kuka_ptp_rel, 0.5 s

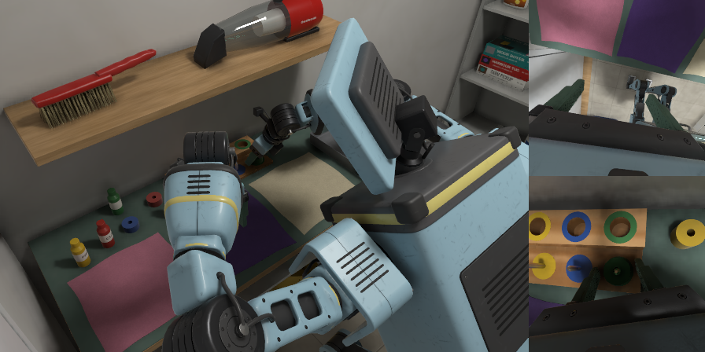R joints 135 11 -96 80 -110 68 -121, 679 14 28, 49 14 -86, 27 -96 0, 62. L joints 59 121 13 125 -46 97 -144, 333 371 231, 0 0 -100, 0 -100 0, 110. Torso joints 189. Base. Camera -160 636 881, 59 -46 -67, -62 -78 -1

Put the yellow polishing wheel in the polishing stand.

R: PTP_REL {A1 3.12, A2 1.23, A3 2.34, A4 -0.33, A5 3.41, A6 2.78, A7 -2.79}
L: PTP_REL {A1 -0.10, A2 0.07, A3 0.07, A4 -0.01, A5 0.03, A6 -0.06, A7 0.01}
